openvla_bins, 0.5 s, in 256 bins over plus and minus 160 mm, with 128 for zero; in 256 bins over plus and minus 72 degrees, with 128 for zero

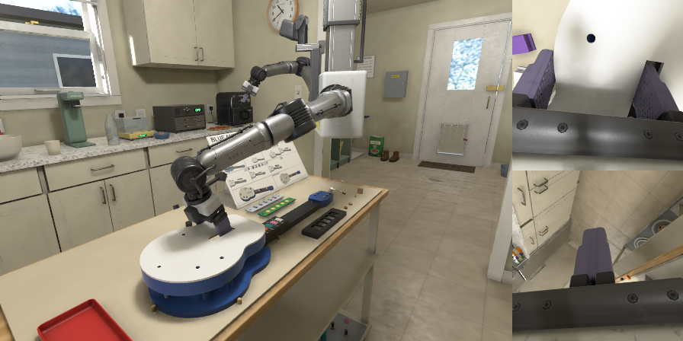R -72 -425 1691, -50 82 28, 86 50 6, 0. L -117 149 762, 27 81 52, 76 16 -63, 83. Base. Camera 436, -3 -96 -27

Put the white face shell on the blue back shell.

128 128 128 128 128 128 0 128 137 130 128 128 128 198 128 128 128
